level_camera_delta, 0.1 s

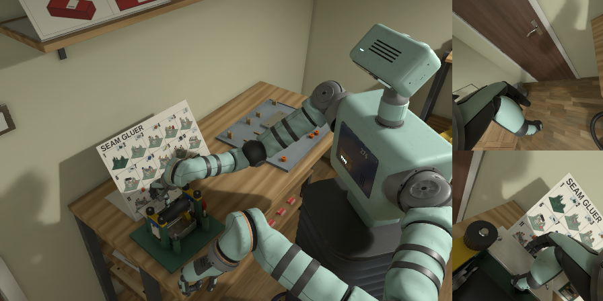R -222 884 868, 1 100 0, -74 1 67, 49, tips 13 9 104, 20 70 105, 5 70 105. L -60 700 427, 0 100 -1, 97 0 23, 20, tips 13 -16 104, 12 -62 105, 5 -36 62. Base. Camera 992, 0 61 79, 100 0 0

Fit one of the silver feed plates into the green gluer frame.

R500507500500500500485t501519497i499491499m501490498 L500500500500500500499t500500500i500500500m500500500
